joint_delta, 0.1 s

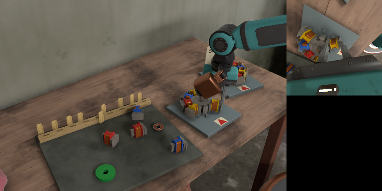R joints 50 -9 123 0 65 -115, 365 -368 66, 0 0 -100, -90 43 0, 37. Camera 855 439 710, -22 -79 -57, -96 27 0

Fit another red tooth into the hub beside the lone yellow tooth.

R494492469500540516500
